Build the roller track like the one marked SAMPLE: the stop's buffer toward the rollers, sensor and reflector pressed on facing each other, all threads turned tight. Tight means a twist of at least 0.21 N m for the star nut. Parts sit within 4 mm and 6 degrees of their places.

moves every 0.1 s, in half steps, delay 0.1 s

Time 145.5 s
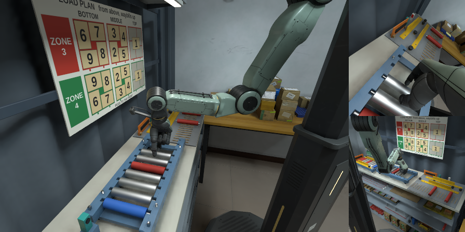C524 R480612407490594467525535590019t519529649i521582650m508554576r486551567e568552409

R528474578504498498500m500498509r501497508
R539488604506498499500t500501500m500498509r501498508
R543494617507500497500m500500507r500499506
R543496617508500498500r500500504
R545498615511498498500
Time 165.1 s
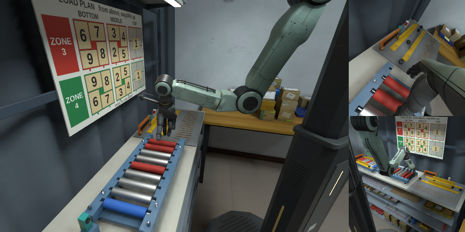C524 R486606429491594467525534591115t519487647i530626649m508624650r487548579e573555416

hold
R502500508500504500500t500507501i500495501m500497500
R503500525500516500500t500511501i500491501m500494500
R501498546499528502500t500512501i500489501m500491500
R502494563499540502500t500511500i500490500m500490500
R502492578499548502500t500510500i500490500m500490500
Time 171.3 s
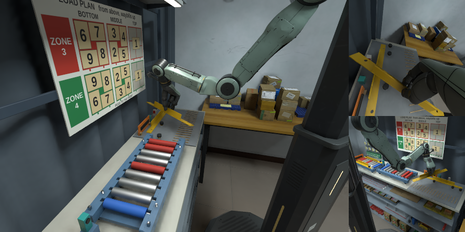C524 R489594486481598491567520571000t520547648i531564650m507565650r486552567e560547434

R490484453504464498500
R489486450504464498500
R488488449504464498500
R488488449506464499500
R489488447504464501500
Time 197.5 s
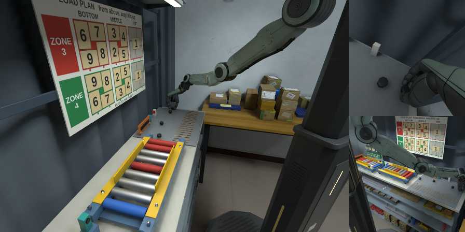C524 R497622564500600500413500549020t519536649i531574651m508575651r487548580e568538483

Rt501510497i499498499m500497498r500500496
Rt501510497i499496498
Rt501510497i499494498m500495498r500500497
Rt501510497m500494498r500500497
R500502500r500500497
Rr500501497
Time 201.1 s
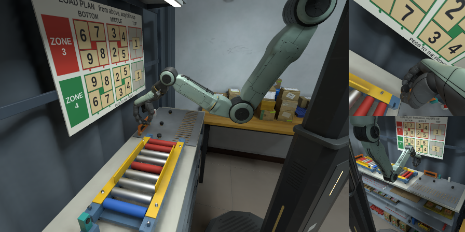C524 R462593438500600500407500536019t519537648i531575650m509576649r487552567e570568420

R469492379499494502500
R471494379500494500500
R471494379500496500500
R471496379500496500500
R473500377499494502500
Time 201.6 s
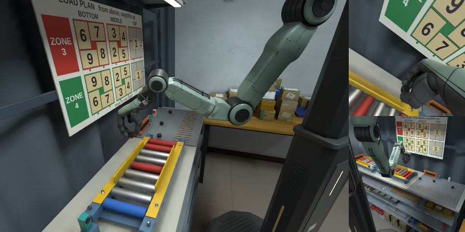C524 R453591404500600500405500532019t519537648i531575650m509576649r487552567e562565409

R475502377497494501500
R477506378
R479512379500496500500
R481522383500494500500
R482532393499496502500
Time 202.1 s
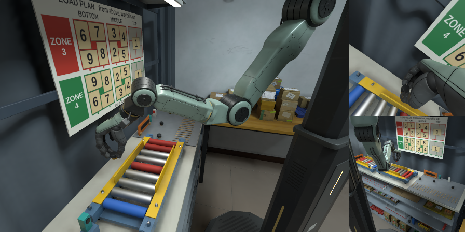C524 R446592373501600500404501528019t519537648i531575650m509576649r487552567e553557394

R487540413499498502500
R494542446499498502500
R499536476
R499518494
hold
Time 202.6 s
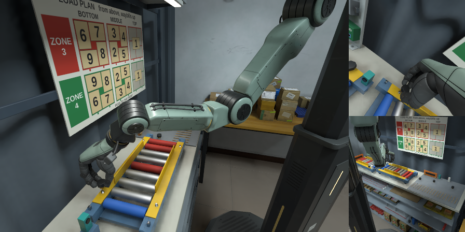C524 R442603350501600501403501525019t519537648i531575650m509576649r487552567e549551385

hold
hold
hold
hold
R499504502
R498508503
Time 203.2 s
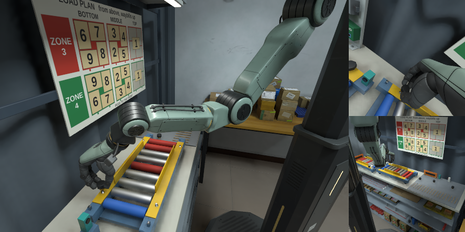C524 R442603350500600500403500525019t519537648i531575650m509576649r487552567e549551385

R499508502
R502510501
R502512501
R500510500
R500508500
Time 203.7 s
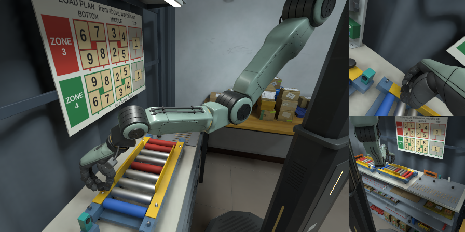C524 R442606350500600500403500525019t519537648i531575650m509576649r487552567e549552385

R500508500t501510498m499494498
R502506501
R500500500
hold
hold
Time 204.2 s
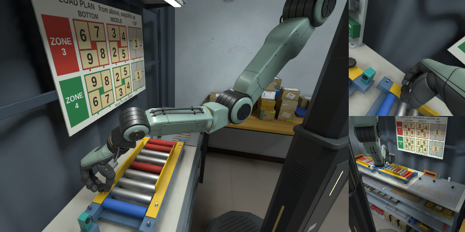C524 R442607350500600500403500525018t519537648i531575650m508575649r487552567e549551385

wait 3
Rt502510498m500496499
R497502501t501505499i499498499m500498499
R497502498t500500499i500501500m500500499
R491502480t500499500m500501500
R491500463i500501500
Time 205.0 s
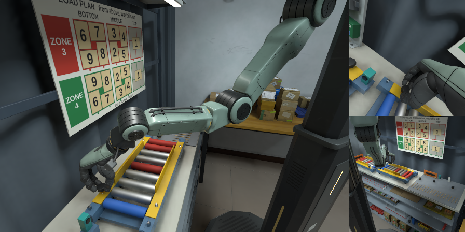C524 R441607350500600500403500526021t519535648i531575649m508576649r487552567e549551385

R506500476499500502500t501500500i500502500m500501500
R526500505
R530500531
R522502550m499495499
R504504548m499490497
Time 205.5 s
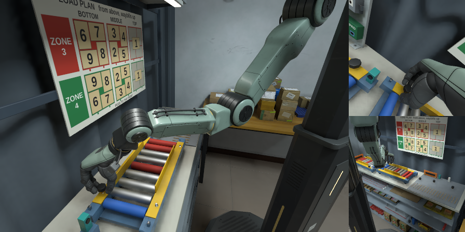C524 R444606349499600500403499525028t519535648i532579650m508585651r487552567e551553385

R489506538i499494499m500492497
R477506516i498492499m500498500
R468500491i499495499m500501501
R473498468i500501500m500503501r500498505
R484498454
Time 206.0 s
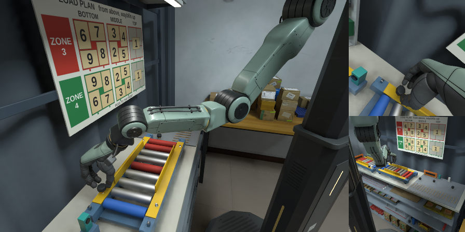C524 R439607354500600500403500525026t515530648i531575649m508576649r487552567e548551387

R498498451t509506500r500498505
R512500460t511511499
R524502485t507510499r500500501
R533500512t501502500i500501500r500499503
R529498536t498498500r500499504
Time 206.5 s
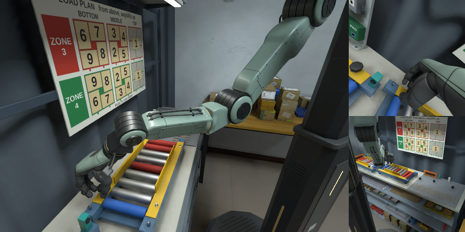C524 R441607345500600500403500525023t522536648i531578650m508579649r487550573e548549382

R521502549m500495499
R504504545t498498500m500490497
R488504537i498494499m500493498
R476504515i498493499m500499500
R468500491m500502501
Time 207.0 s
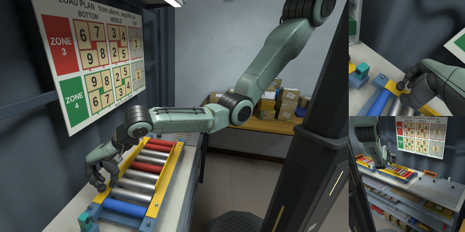C524 R442607355500600500403500525025t519534648i531579650m508576649r487549577e552554388

R473498468i499500500r500500502
R484498454t502502500i500501500
R498498451t508506500
R512500460t511511500
R526502486t506509499
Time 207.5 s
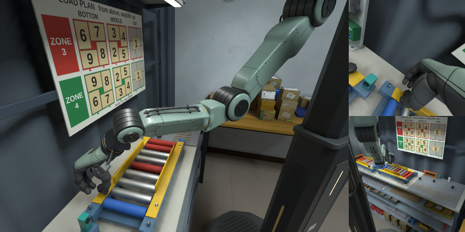C524 R438607347500600500403500525031t516528649i530578650m508578650r487549579e546548383

R533500512t501502500
R528498535t498499500r500500501
R521502549t498498500
R504504545m499491497
R488506537m499493498
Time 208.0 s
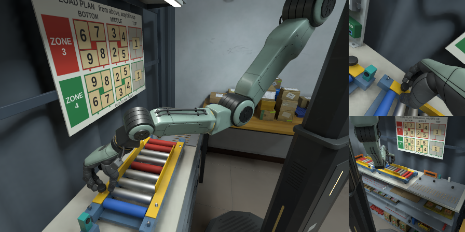C524 R444607352499600499403499525029t520534648i532585651m508580650r487549580e552554386

R476504515i498493499m500499500
R468498491i499497500
R473498468i500500501
R484498454i501501500m500501500
R498500451t508506500
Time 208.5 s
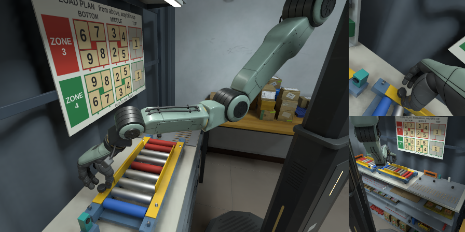C524 R438608352500600500403500525032t511526649i530578650m508578650r487549580e547550386

R512500460t510511500
R526502486t506509499
R533500512t500502500
R529498533t498499500
R519502548t498498500
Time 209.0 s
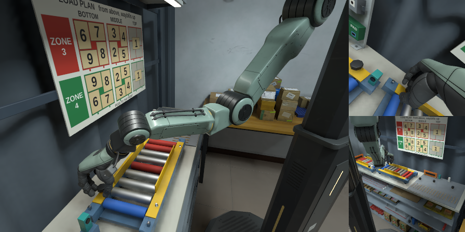C524 R443607347499600500403499525027t521536649i531578650m509586652r487549580e550551383

R504504545m499491498
R489506538i498495499m500493498
R476504515i498494499m500499500
R468498491m500501500
R473498468
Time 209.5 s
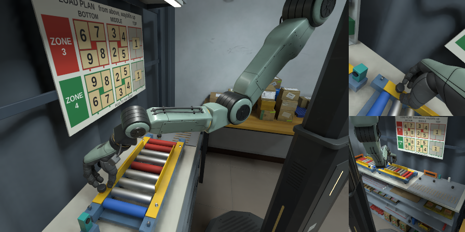C524 R440608355500600499403500525025t520534649i531578650m508577650r487549580e550553388

R484498454i500501500
R498500451t508506500
R512500460t510511499
R525502488t506509499
R533500512t500501500
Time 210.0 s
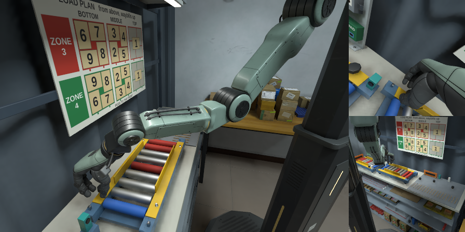C524 R440608345500600500403500525025t521534648i531579650m508578650r487549580e546548382

R529498533
R522502547
R504504545t499499500m499491498
R488506537i499494499m500493498
R476504515i499493499m500499500
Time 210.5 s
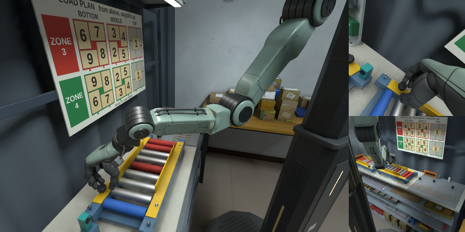C524 R443608354499600500403499525027t520534649i531582650m508578650r487549580e552555387

R468498491m500501500
R473498468i500499500
R484498454i500501500
R498498451
R512500460t510511499
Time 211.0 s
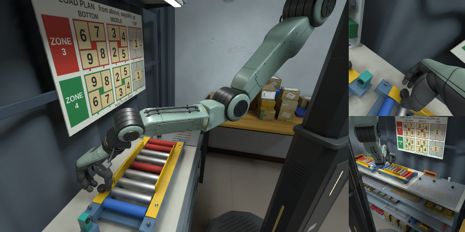C524 R438608350500600500403500525034t512525649i531578650m508578650r487549580e546548384

R526502486t506509499
R533500512t501502500
R528498535t498499500
R521502549t498498500
R504504545m499491498
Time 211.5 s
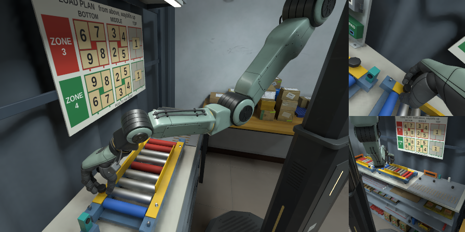C524 R444607349499600499403499525029t520535648i532581650m508585651r487549580e551553385

R488506537m500494498
R476504515i498493499m500499500
R468498494m500501500
R479498489i500499500
Ri501501500
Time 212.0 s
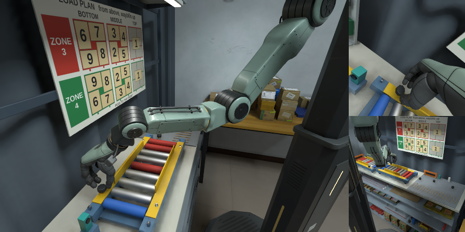C524 R440608354500600500403500525026t518532649i530577650m508578649r487549580e548552387

hold
Rt505505500
R496500495t506506499
R491500477t506507499
R490500457t507508499
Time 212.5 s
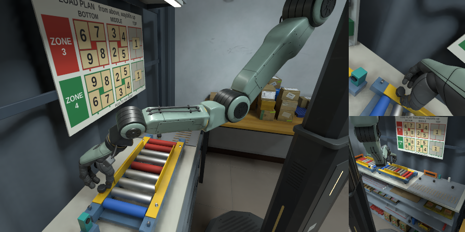C524 R439608354500600500403500525030t516529649i531578650m508578649r487549580e547551387

R499500450t511510499
R508500458t513514499
R523502486t505510499
R533500512t498499500
R530498534t495495500
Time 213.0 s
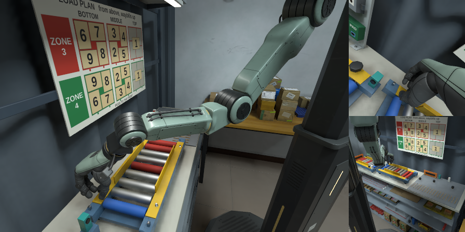C524 R441608345500600500403500525021t525539648i531578650m508580650r487549580e548549382

R522502547t496495501
R504504545m499491498
R488506537m500494498
R476504515t499500500i498493499m500499500
R468498491i499497500
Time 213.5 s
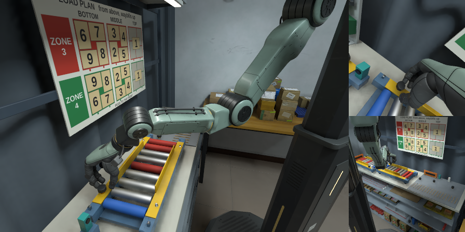C524 R442608355500600500403500525025t520534649i531579650m508577649r487549580e552554388

R475498469i499500500m500502501
R484498454i500501500
R498498451t508506499
R510500459t511511499
R523502486
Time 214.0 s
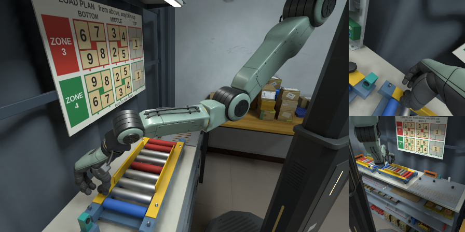C524 R439608346500600500403500525028t519531649i531578650m508579650r487549580e546548383

R533500512t500501500
R530498534
R522502547t498498500m500495498
R504504545m499491497
R488506537m500493498
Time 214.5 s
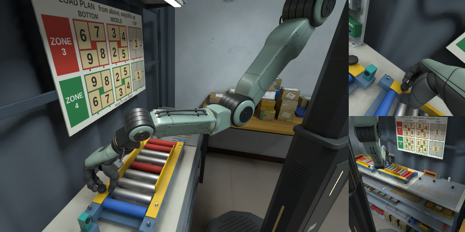C524 R444607350499600499403499525030t520534648i532584651m508583651r487549580e552554386

R476504515i498493499m500499500
R468498491m500501501
R473498468i500499500
R484498454i501501500
R500500452t508507500
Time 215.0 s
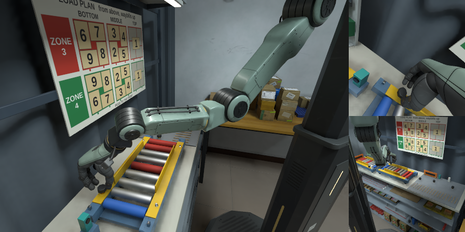C524 R438608352500600500403500525033t511526649i530577650m508578650r487549580e547550386

R512500460t511511500i500501500
R524502485t507509499
R533500512t500502500
R529498536t498499500
R521502549t497498500m499495498
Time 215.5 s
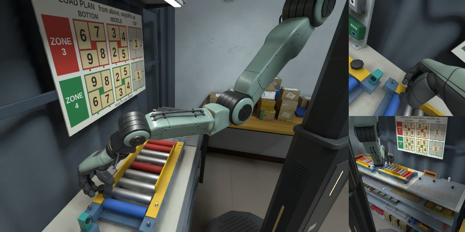C524 R443608347499600499403499525027t521536649i531578650m509586652r487549580e549551383

R504504545m499491497
R488506540m500493497
R476504515i498493499m500499500
R468498491
R473498468i500499500
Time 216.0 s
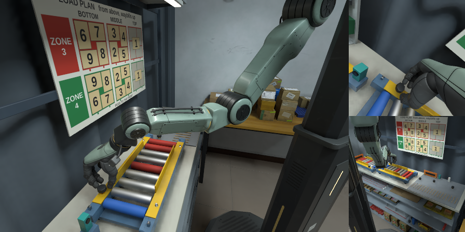C524 R440609355500600499403500525025t519534648i530578650m508578649r487549580e550553388

R484498454t502502500i501501500m500501500
R500498452t509506500
R512498455t514509500
R523500479t511510499
R532502509t502502500
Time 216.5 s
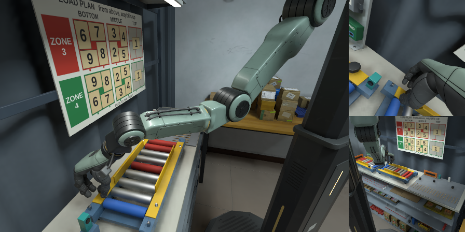C524 R440608345500600500403500525025t521534649i531578650m508579650r487549580e546548382

R529500536t498499500
R521502552
R504504548t498499500m499490498
R487506542i498496499m500491498
R476504518i497493499m500498499
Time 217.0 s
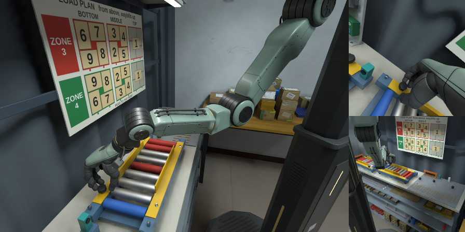C524 R443608354499600499403499525027t520534649i532582651m508578650r487549580e552554387

R469500492m500501500
R473498468i500499500
R484498454500498500500i501501500
R503500454499486502500m500501500
R519498460499472502500t515507500
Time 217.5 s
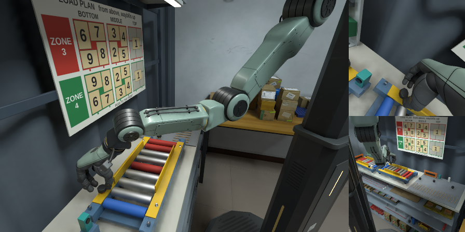C524 R438609350501600500403501523032t507527648i531578650m508578650r487549580e546548385

R518500480501466503500t513510499
R511500502499466502500t503503500
R506500516498468499500t498499500
R502500518500466500500
R499500516500466500500
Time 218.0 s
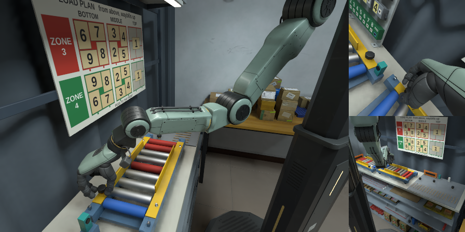C524 R442609348500600500400500492025t521534648i531578650m508579650r487549580e550553388

R500500512498466499500
R499500509498466499500
R499500509500466500500
R499500504500466500500
R499500502500470500500
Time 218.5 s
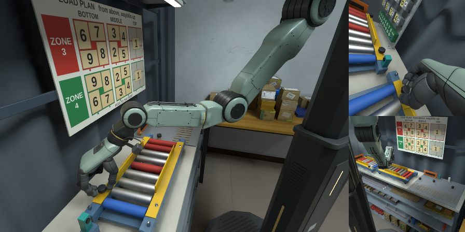C524 R441609350500600500408500460026t520533648i531578650m508579650r487549580e549554394

R500498500500482500500
hold
hold
R500500500t499501500i500498500m500499500
R498500499498502499500t499504500i500495500m500496500
